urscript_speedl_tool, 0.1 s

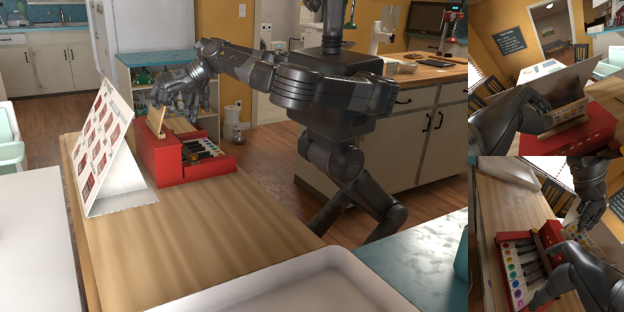R -112 394 1186, 0 100 -1, -39 -1 -92, 96, tips 15 -11 123, 24 103 125, 6 104 125, -10 40 66, -22 39 60. L -216 325 1061, -40 89 21, 85 27 45, 1, tips 15 -39 124, 24 -55 125, 7 -55 125, -10 -43 56, -22 -41 51. Base. Camera 1416, 0 42 91, 100 -1 0

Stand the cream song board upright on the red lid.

speedl(in_tool([0.000, 0.000, 0.000, 0.00, 0.00, 0.00]), a=5) # right
rq_move(0) # right
set_thumb([0.000, 0.000, 0.000]) # right
set_index([0.000, 0.000, 0.000]) # right
set_middle([0.000, 0.000, 0.000]) # right
set_ring([0.000, 0.000, 0.000]) # right
set_little([0.000, 0.000, 0.000]) # right
speedl(in_tool([-0.003, 0.003, -0.006, -0.08, -0.04, -0.02]), a=5) # left
rq_move(255) # left
set_thumb([0.000, 0.000, 0.000]) # left
set_index([0.000, 0.000, 0.000]) # left
set_middle([0.000, 0.000, 0.000]) # left
set_ring([0.000, 0.000, 0.000]) # left
set_little([0.000, 0.000, 0.000]) # left
set_base([0.000, 0.000, 0.00])
